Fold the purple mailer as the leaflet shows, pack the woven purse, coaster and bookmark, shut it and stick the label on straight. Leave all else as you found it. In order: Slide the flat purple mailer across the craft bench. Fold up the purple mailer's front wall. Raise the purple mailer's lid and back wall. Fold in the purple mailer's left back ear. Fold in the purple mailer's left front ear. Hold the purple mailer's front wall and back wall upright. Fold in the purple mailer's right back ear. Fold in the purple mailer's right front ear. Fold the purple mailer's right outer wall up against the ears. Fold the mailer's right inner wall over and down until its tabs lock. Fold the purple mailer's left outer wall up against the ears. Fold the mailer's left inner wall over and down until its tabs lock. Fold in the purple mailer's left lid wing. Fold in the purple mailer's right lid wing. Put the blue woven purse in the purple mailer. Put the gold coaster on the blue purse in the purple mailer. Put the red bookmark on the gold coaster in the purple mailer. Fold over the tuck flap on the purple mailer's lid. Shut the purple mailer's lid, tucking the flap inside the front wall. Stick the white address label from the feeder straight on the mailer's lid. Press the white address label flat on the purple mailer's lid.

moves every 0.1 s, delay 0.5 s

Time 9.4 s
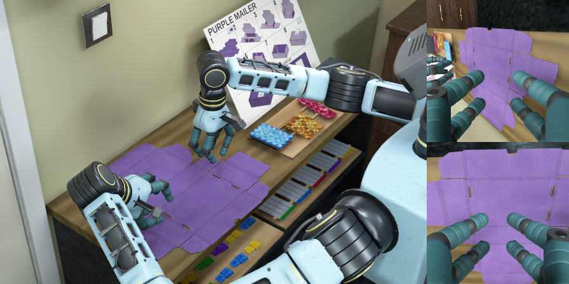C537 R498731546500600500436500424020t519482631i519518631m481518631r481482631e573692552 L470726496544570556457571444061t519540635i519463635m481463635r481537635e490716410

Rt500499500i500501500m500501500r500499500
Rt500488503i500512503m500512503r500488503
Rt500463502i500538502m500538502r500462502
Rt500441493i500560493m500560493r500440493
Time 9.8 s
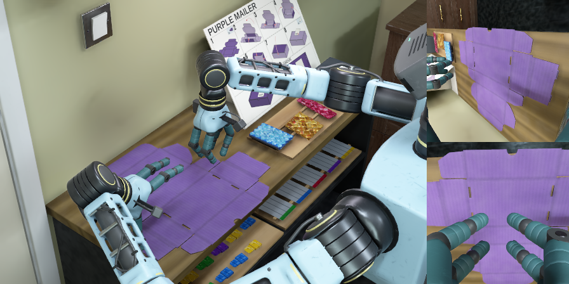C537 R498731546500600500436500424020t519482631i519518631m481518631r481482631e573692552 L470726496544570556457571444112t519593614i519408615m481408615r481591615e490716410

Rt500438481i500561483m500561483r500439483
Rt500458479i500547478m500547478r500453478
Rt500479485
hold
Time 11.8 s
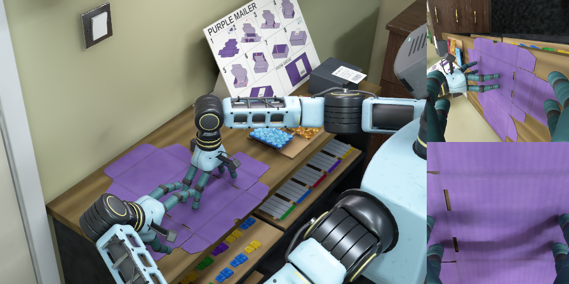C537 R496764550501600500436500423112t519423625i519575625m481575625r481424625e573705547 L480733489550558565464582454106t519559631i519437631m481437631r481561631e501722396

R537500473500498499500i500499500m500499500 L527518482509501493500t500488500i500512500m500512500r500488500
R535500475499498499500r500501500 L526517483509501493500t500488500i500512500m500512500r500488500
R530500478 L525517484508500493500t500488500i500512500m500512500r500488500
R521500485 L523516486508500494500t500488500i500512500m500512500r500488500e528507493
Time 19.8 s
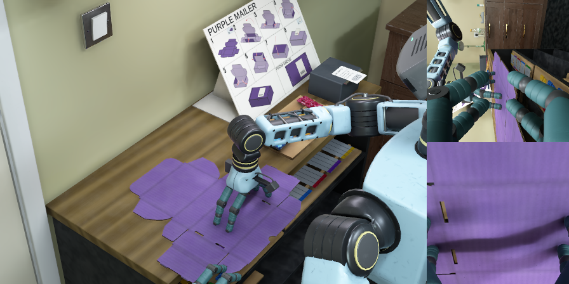C537 R517765534500600500437500423112t519422624i519577624m481577624r481422624e588715560 L507761472561512578492599490019t519518631i519482631m481482631r481518631e535740388

Ri500499500m500499500r500501500 L520493529497499498500
R501508501r500501501 L512484521490498490500
Rt500503502i500495502m500495502r500505503 L505475515482497481500
Rt500506504i500490505m500490505r500510505 L498472511477496474500
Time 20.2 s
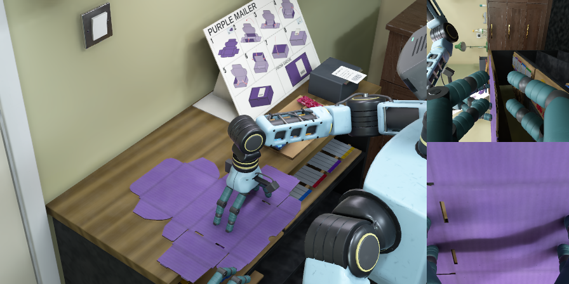C537 R517765534500600500437500423112t519422624i519577624m481577624r481422624e588716560 L514766481562510578494600493019t519518631i519482631m481482631r481518631e538743392

Rt500510505i500485507m500485507r500516507 L493474510475495472500
Ri500485507m500485507r500516507 L490477511475494471500
Rt500508504i500488506m500488506r500512506 L488480513474494471500r500492499
Rt500505503i500492504m500493504r500508504 L486483514474494471500r500488498
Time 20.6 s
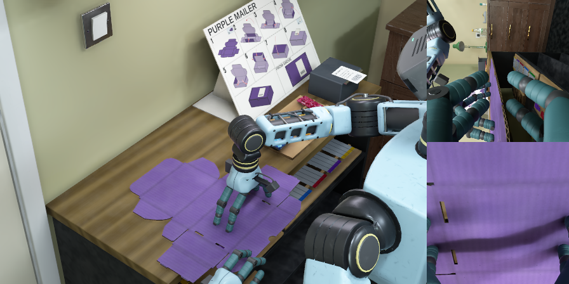C537 R517765534500600500437500423112t519422623i519578624m481578624r481422623e588716560 L521762491561511578500599486019t519518631i519482631m481482631r481518631e538744392

Rt500503501i500495502m500495502r500505502 L485486515474493471500r500486498
Rt500501501i500497502m500497502r500503502 L483489516475492471500r500484497
Rt500501500i500498501m500498501r500502501 L481492517475492471500r500484496
Rt500500501i500499501m500499501r500502501 L480496518475492470500r500484496e473492511
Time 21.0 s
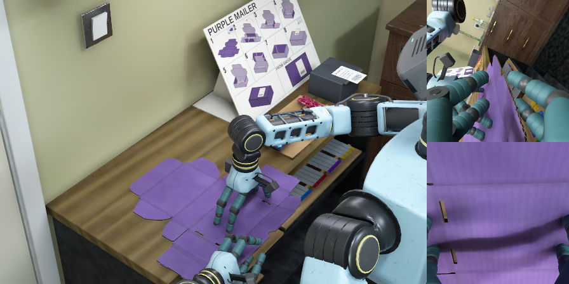C537 R517765534500600500437500422112t519424625i519575625m481575625r481424625e588716560 L519754494561515578532585458020t519518631i519482631m481482631r481527632e531741391

Rm500499500r500501500 L479500518474492470500r500485496e474492512
Rt499500500i500499500 L479503517475492471500r500486496
Rm500499500 L480505515478492474500r500488496
Ri500499500m500500501r500500501 L485504511485494482500
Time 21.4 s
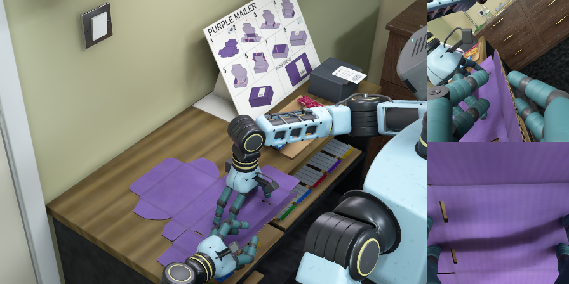C537 R517765534500600500437500423112t519424625i519576625m481576625r481424625e588716560 L514750498561518577560553440020t519518631i519482631m481482631r481524633e522739393

L491503506492496491500
Rt500503502i500495503m500495503r500505503 Lr500492497
Rt500504502i500493504m500493503r500507503 Lr500493497
Rt500503501i500495503m500495502r500505502
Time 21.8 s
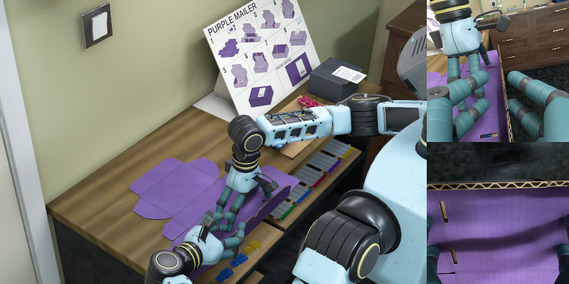C537 R517765534500600500436500423112t519423625i519577624m481576624r481424624e588715560 L507749504562520576576509436020t519518631i519482631m481482631r481517631e514737398

Rt500501501i500497502m500497502r500503502 L501501500500500501500r500494498
Ri500498501m500498501r500502501 L507501495500501503500
Rt500502502i500495503m500495503r500505503 L514500490501501505500r500495498
Rt500502501i500496502m500496502r500504502 L518496487501501507500r500496498
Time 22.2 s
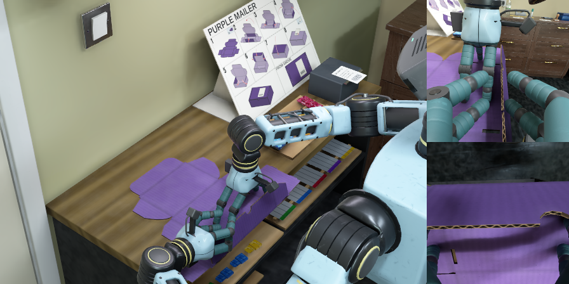C537 R517765534500600500436500423112t519424625i519576624m481577625r481424625e588715560 L505750506561520577579493439020t519518631i519482631m481482631r481515631e512736399

Rt500501501i500497502m500497502r500503502 L518490488501501506500
Rt500501500i500498501m500498501r500502501 L512480492501501505500r500498499
Ri500499501m500499501r500501501 L506472496r500499500
Rt499500500 L503477499r500501500
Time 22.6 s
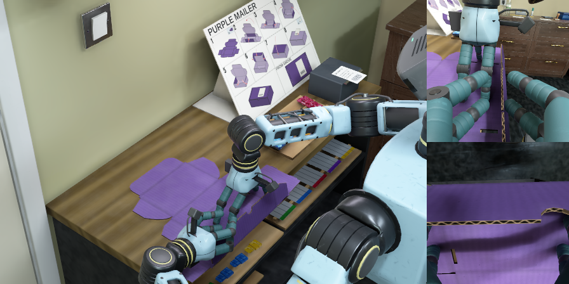C537 R517765534500600500436500423112t519424625i519576624m481577625r481424624e588715560 L506750504561521577579495439020t519518631i519482631m481482631r481515630e513736397

Rr500501500 Lr500504501
Ri500499500m500499500r500501500 Lr500505502
Rr500500501
Ri500499500r500500501 L500500501
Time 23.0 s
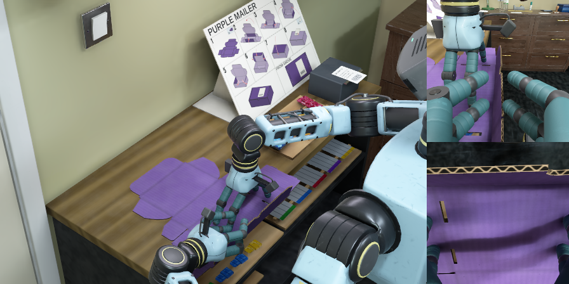C537 R517765534500600500437500423112t519423624i519577624m481577625r481424624e588715560 L511744501560524576579500438020t519518631i519482631m481482631r481513629e514732392

Ri500500501m500500501
R502508501502500503500 L493497500498499497500t500506500i500494500m500494500r500507500
R502508501506500507500 L481493498494498492500
R502507501509499512500m500500499 L464488496489496486500
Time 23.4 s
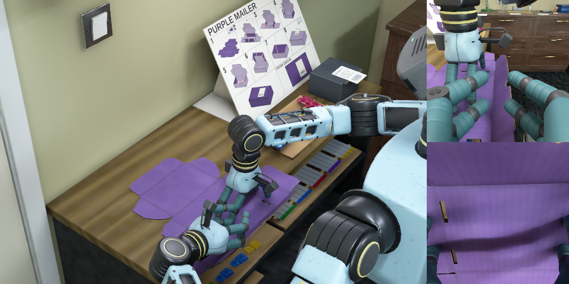C537 R517765534500600500436500423112t518423624i519577624m481577624r481423624e588716560 L511741501560524576579500438020t519518631i519482631m481482631r481517631e513731391

R502507501511499514500 L447483495484494479500
R502507501512500515500 L436480497480492474500
R502507501512500516500i500499500r500500499 L432481499478491472500
R502507501513500517500m500500501 L435487504477490471500
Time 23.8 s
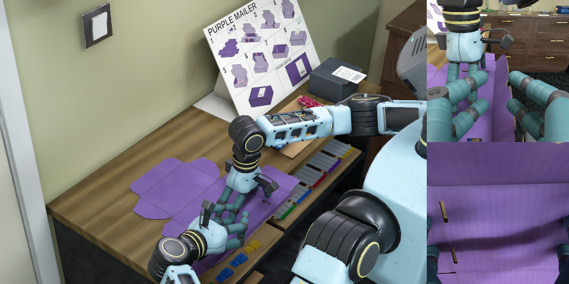C537 R517765534497600503436500423112t518423624i519577624m481577625r481423625e589716561 L509740500560524576579496439027t519522631i519479631m481479631r481521631e512731392

R501506501514500517500 L441496510476490471500
R501506501514500518500 L448507516477490472500
R501506502513499517500r500501501 L454517518478491473500
R500506502510500514500 L465530516482493479500
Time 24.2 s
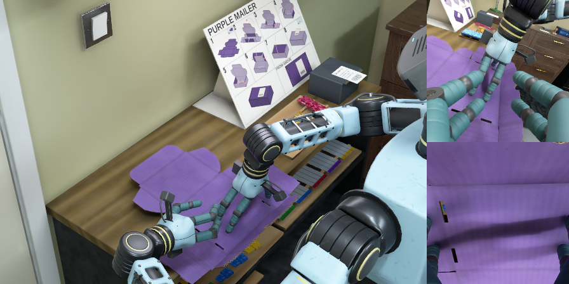C537 R517764534480597516437500423112t518423624i519578624m481577624r481423625e594717564 L489734499561524576577462449031t519524631i519476631m481476631r481524631e503726398

R499506503507500509500r500500501 L479543511489495487500
L492542506
L498529503
hold
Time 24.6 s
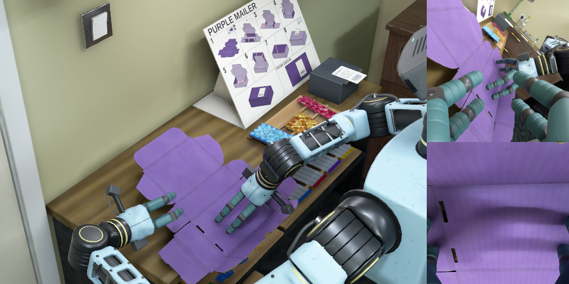C537 R518764533462587530437499423112t518423624i519578624m481577624r481423624e598719565 L470735503561523576563428471031t519524631i519476631m481476631r481524631e494724412

L500505502499500500500
hold
L500501501499500500500
L502501503
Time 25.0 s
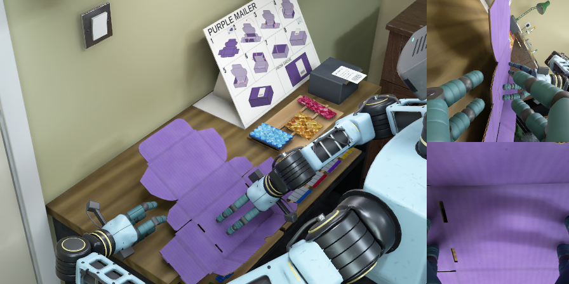C537 R518764533455582535437499422112t518422624i519577624m481577625r481423624e599719565 L465747505561523576555419481031t519524631i519476631m481476631r481524631e494725420

L508503514499500500500
L516504527499499499500
L524504537
L529502541t500495500i500505500m500505500r500495500e505508508
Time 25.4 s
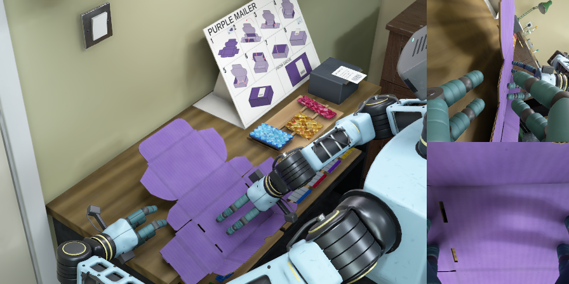C537 R518764533455582535437499422112t518422624i519577624m481577625r481423625e599720565 L465748505561524576555418482031t519524631i519476631m481476631r481524631e494725421

L529500537t500493498i500511497m500511497r500489497
L526497531501501502500t500496500i500504500m500504500r500496500
L523492519507503510500t500491497i500514495m500514495r500486495
L520486507514506518500t500501501i500499501m500499501r500501501
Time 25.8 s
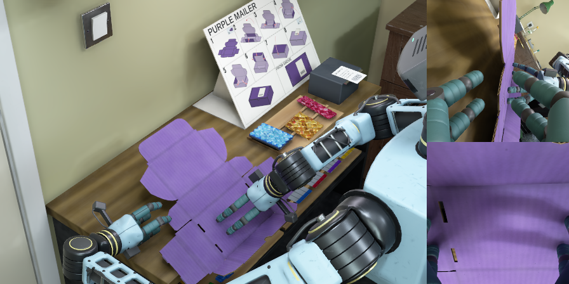C537 R518764533455582535437499422112t518422624i519577624m481577625r481423625e599720565 L469749512561524576554418483031t519524631i519476631m481476631r481524631e495727423

L518486498519508525500i500497501m500497501r500503501
Rr500501500 L516488493522509527500t500504502i500493503
L515492491523509528500i500496501m500495501
L514495490522510528500m500497501
